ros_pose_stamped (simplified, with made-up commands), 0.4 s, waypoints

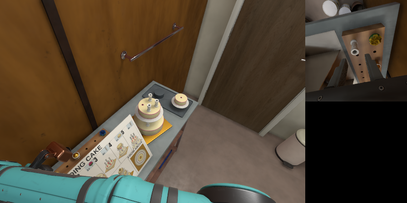R 754 196 105, 0 -35 -94, 100 0 0, 39. Camera 372 173 763, 35 -59 -72, -83 -56 6
pose: {position: {x: 0.7536, y: 0.1960, z: 0.1047}, orientation: {x: 0.695, y: 0.697, z: -0.125, w: 0.124}}
gripper: {position: 0.0389}

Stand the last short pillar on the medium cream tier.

pose: {position: {x: 0.7529, y: 0.1948, z: 0.0657}, orientation: {x: 0.695, y: 0.697, z: -0.125, w: 0.124}}
